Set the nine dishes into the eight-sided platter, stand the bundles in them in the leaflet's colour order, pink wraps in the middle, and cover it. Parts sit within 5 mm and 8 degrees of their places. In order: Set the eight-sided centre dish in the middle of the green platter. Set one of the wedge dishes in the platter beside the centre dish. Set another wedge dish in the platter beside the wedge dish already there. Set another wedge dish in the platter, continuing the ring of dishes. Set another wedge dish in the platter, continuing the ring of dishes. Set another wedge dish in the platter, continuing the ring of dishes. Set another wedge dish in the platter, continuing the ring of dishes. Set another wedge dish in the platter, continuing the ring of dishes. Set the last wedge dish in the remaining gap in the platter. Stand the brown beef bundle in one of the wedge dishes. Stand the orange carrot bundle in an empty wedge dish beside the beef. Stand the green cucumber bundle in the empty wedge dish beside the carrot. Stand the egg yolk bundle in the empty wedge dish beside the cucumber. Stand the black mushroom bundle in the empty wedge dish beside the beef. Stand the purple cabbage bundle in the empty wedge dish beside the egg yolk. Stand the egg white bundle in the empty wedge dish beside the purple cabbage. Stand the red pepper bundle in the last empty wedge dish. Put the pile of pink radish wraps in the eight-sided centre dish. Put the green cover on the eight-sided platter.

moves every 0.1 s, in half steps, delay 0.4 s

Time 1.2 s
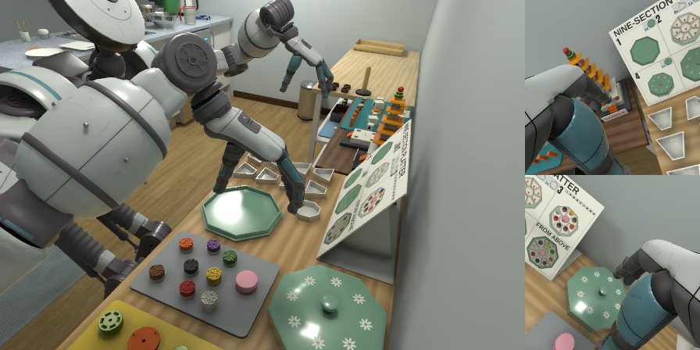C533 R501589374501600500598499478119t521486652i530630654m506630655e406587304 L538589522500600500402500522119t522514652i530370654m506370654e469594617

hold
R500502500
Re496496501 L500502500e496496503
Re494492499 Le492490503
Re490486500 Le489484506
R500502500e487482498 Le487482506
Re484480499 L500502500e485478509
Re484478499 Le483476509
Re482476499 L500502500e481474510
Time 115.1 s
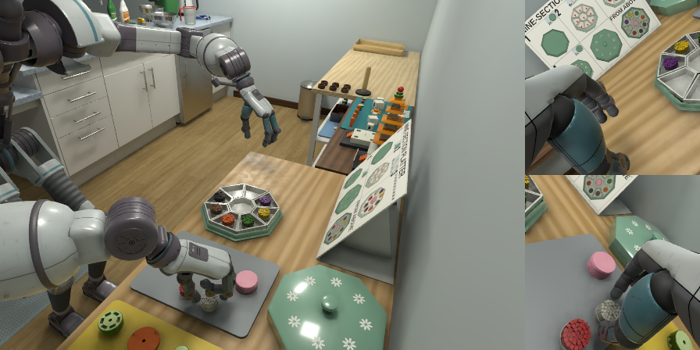C533 R479650361502600500599498513020t522530653i522588654m509554593e343594323 L501627505500600500416500554059t521482653i533402654m509402654e423578620

Rm500499496
Rt500504499
R500496500m500500496
R500478500i500497500m500500496
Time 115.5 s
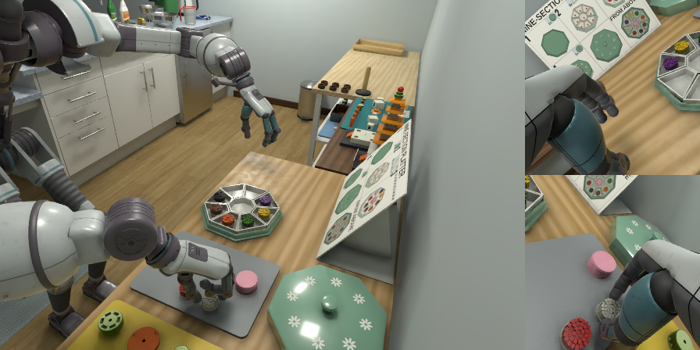C533 R479650361502600500599498513017t522532653i523586655m509554593e343594323 L501627505500600500416500554059t521482653i533402654m509402654e423578620

R501458504t500503500m500500496
R507444525m500500497
R513444551
R519462585t500504499i500496499m500501498
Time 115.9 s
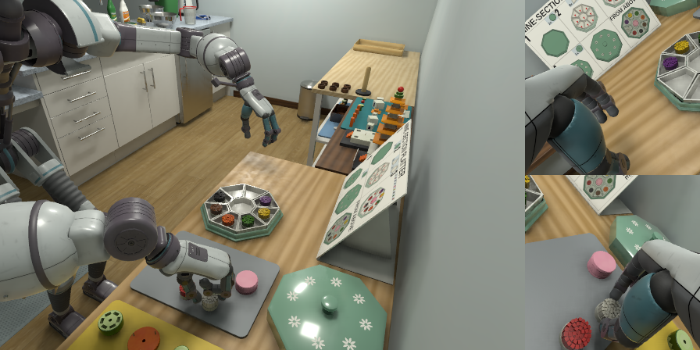C533 R479649361502600500599498513016t522533653i523586654m509553588e343593323 L501627505500600500416500554059t521482653i533402654m509402654e423578620

R524484609
R525498623
R527498624
R526500625
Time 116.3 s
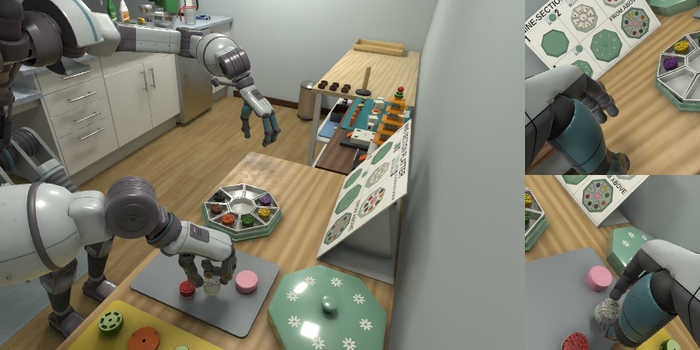C533 R480639366502600500599498513016t521533653i522585654m509553585e346591323 L501627505500600500416500554059t521482653i533402654m509402654e423578620

R525500623
R525498623
R527498624
R527500624
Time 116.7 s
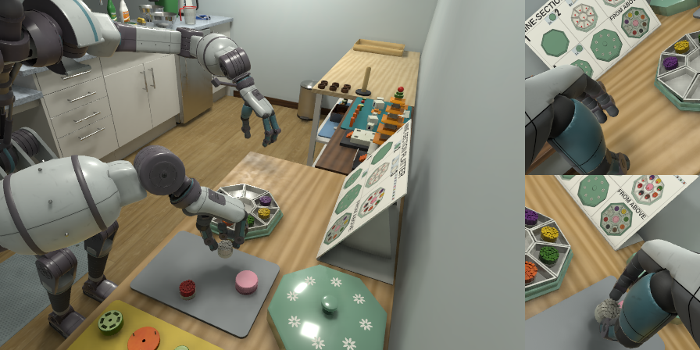C533 R486637391502600500599498513016t521533653i523585654m509554583e359594330 L501627505500600500416500554059t521482653i533402654m509402654e423578620

R526500625
R526500625
R524500621
R524502610
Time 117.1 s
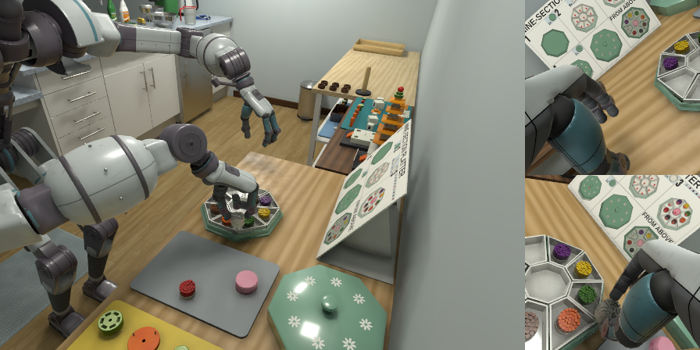C533 R491637417501600500599499513016t521533653i523585654m509554583e375597341 L501627505500600500416500554059t521482653i533402654m509402654e423578620

R519506596
R513516563
R506520534
R502516512
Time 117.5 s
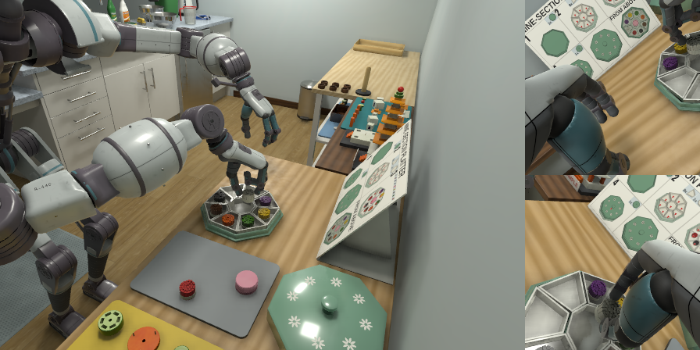C533 R497637444501600500599499513016t521533653i523585654m509554583e391599357 L501627505500600500416500554059t521482653i533402654m509402654e423578620

hold
hold
hold
R497512499500502500500
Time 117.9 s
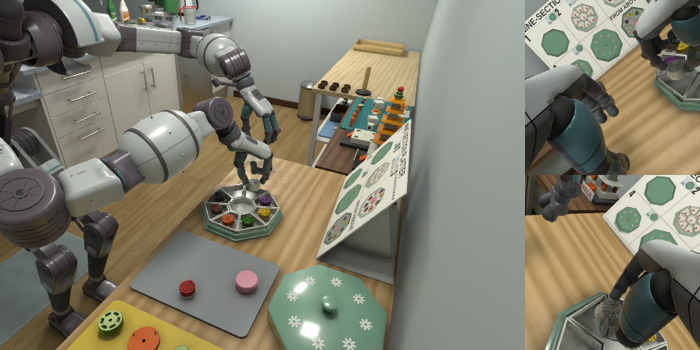C533 R500640459501600500599499513016t521533653i523585654m509554583e398600367 L501627505500600500416500554059t521482653i533402654m509402654e423578620

R495524498
R495528498500502500500
R497524499e491520504
R498516501t501504500
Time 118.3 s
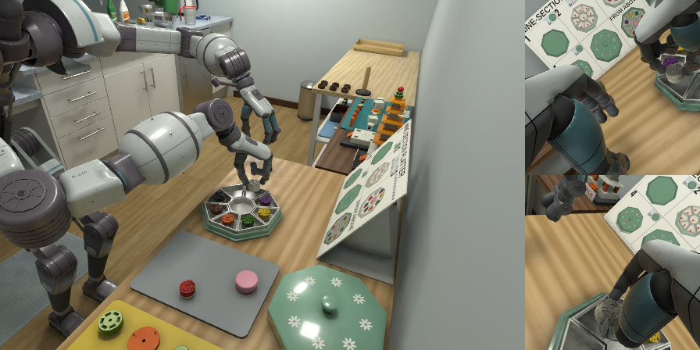C533 R500641459502600500599498513016t521533653i523585654m509554583e398601367 L501627505500600500416500554059t521482653i533402654m509402654e423578620

hold
hold
R500500500
Rt501503499i500497500
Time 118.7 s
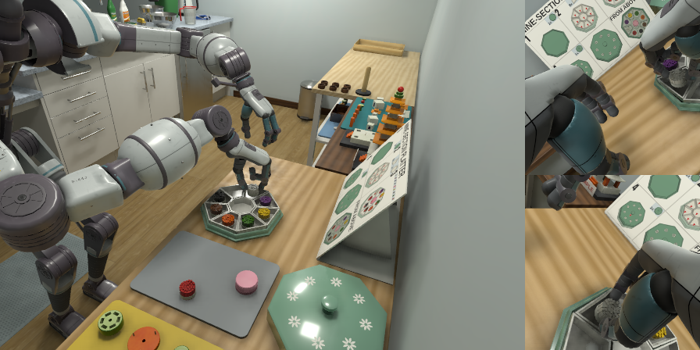C533 R499646459501600500599499512016t521533653i523585654m509554583e397604368 L501627505500600500416500554059t521482653i533402654m509402654e423578620

R500502500t500501500i500499500
Rt500499500i500501500
hold
Rt500499500i500501500
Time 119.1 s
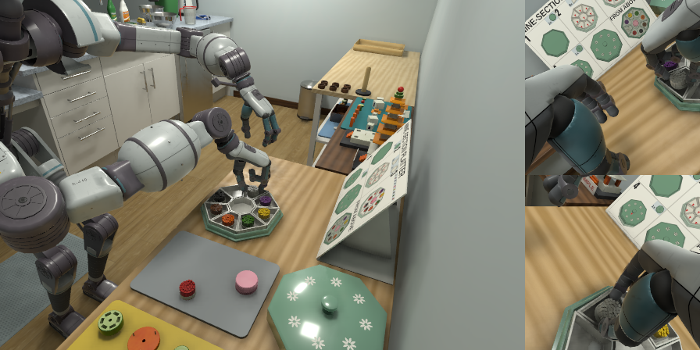C533 R499647459501600500599499512016t522533653i523585654m509554583e397605368 L501627505500600500416500554059t521482653i533402654m509402654e423578620

Rt500498500
R500498500
R499478496
R495458487t500498500i500501500m500500502
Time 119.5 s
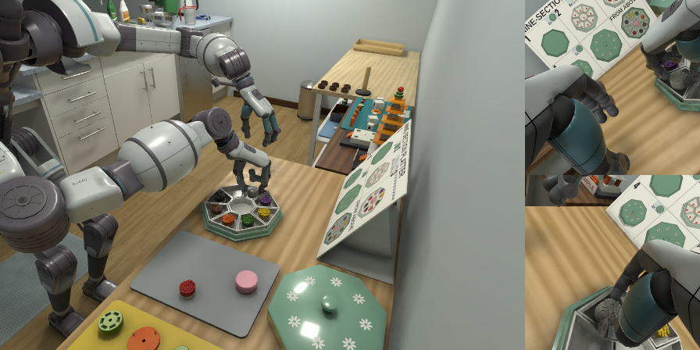C533 R499647459501600500599499512018t522532653i522587655m509554583e397605368 L501627505500600500416500554059t521482653i533402654m509402654e423578620

R484462451t500494500i499505500m500500505
R469482411m500500507
R459494385i500503500m500500506
R454496378m500500504e420494412
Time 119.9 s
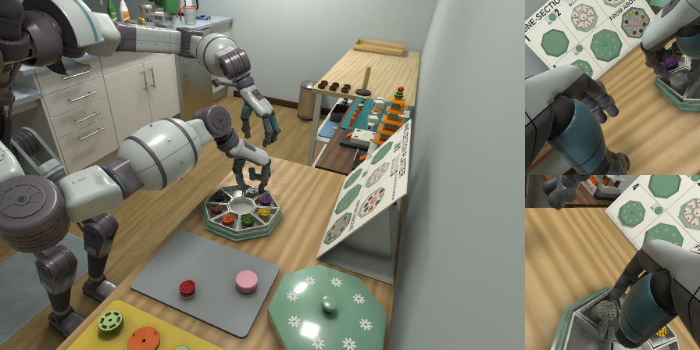C533 R499644458502600500599498512020t521531653i522587655m509554583e397604368 L501627505500600500416500554059t521482653i533402654m509402654e423578620

R454498376m500500503e415494416
R454500376e413488422
R456496378e411480427
R455496376501498502500e408478432
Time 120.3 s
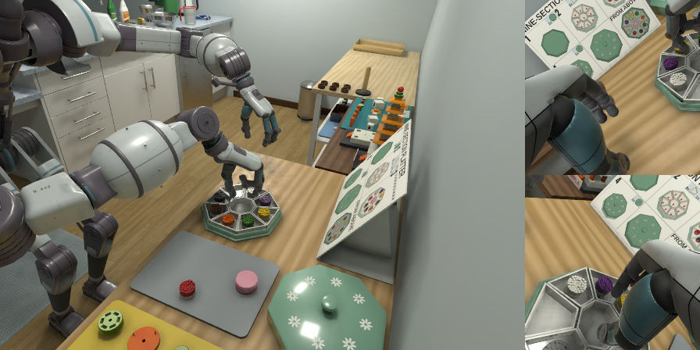C533 R492640439502600500599498512027t521525653i522592655m509554590e388600355 L501627505500600500416500554059t521482653i533402654m509402654e423578620

R456498376
R456500376
R454498378
R455498380
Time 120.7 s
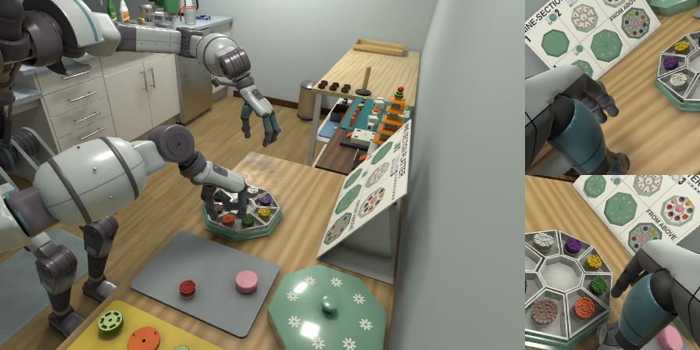C533 R482639413502600500599498512028t521525653i522592655m509554593e369598337 L501626505500600500416500554059t521482653i533402654m509402654e423578620

R460500389
R466504404
R475514434
R487522464
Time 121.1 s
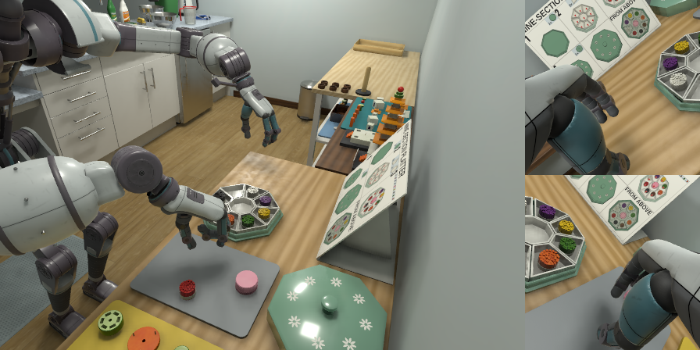C533 R471639383502600500599498513028t521525653i522592655m509554593e344591323 L501627505500600500416500554059t521482653i533402654m509402654e423578620

R498516488
R501506497
R500500500
hold
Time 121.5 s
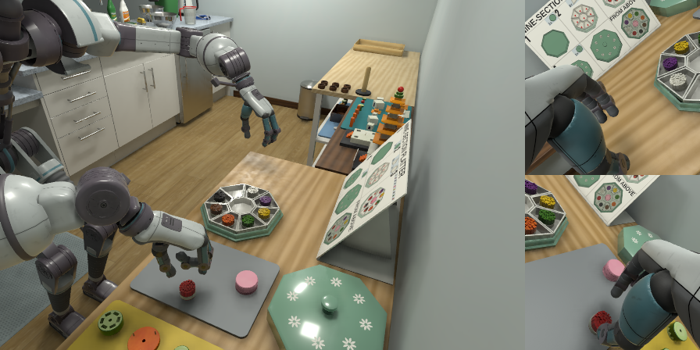C533 R466640369502600501599498513028t521525653i522592655m509554593e334589319 L501627505500600500416500554059t521482653i533402654m509402654e423578620

hold
hold
R502516499
R502532499t500502500i500499500
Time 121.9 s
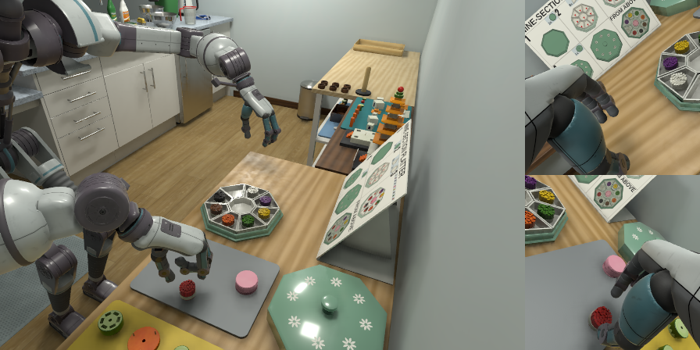C533 R466642368502600500599498513028t521525653i522592655m509554593e333589319 L501627505500600500416500554059t521482653i533402654m509402654e423578620

R502538499t500505500i500495500
R500534500t500505500
R500520500t500505500i500495500
Rt500504500i501495500
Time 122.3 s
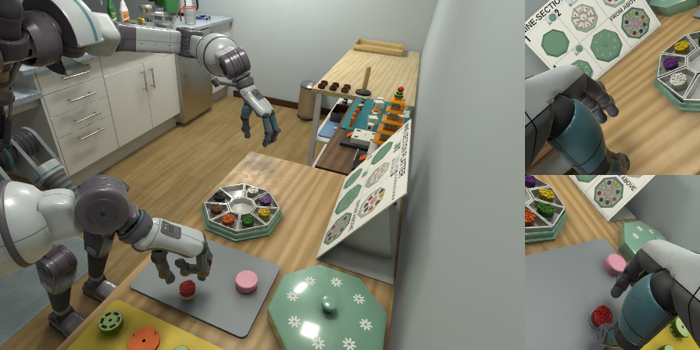C533 R466644368501600500599499513028t521525653i522592655m509554593e333590319 L501627505500600500416500554059t521482653i533402654m509402654e423578620

Rt500504500i501495500
Rt499500500i500499500
Rt500503499i500497499m500500499
Rt500504499i500496499m500500496
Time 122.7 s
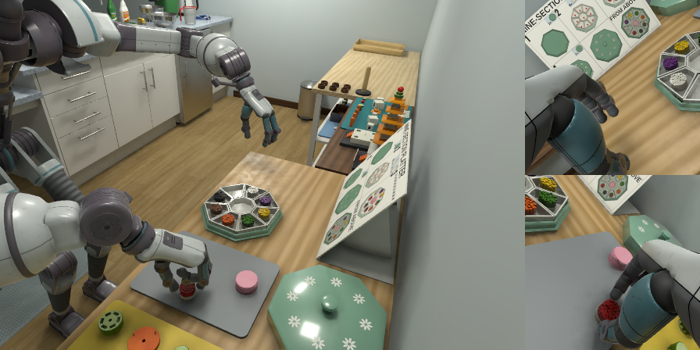C533 R466650368501600500599499513019t522531653i522586655m509554593e333592320 L501627505500600500416500554059t521482653i533402654m509402654e423578620

Rt501506499i501495499
Rm500500496
R500496500m500500496
R500478500m500500496
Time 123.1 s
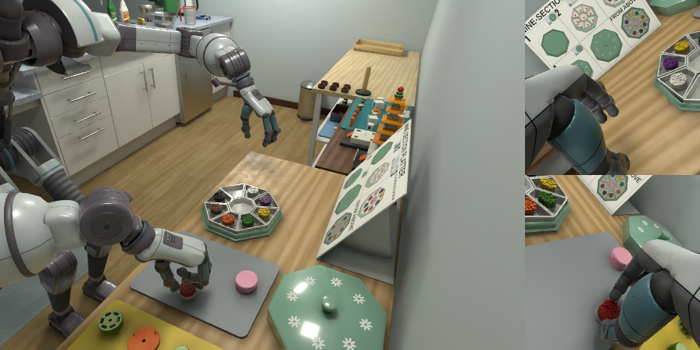C533 R466649368502600500599498513018t521531653i523585655m509554592e333592320 L501627505500600500416500554059t521482653i533402654m509402654e423578620

R502456506m500500496
R507442529
R512442560
R521464595
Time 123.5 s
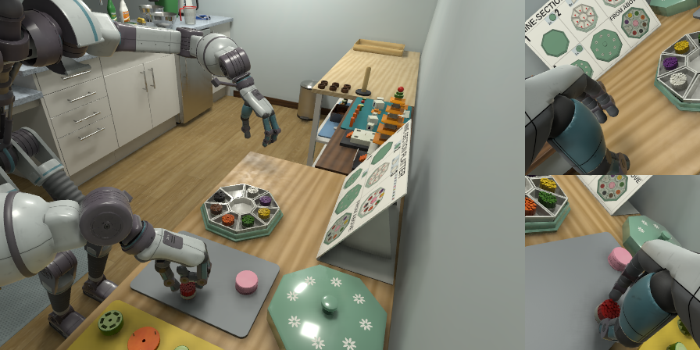C533 R466649368501600500599499513017t521532653i523584655m509554587e333592320 L501627505500600500416500554059t521482653i533402654m509402654e423578620

R526484621e577512529
R528498632
R528498632
R528500632
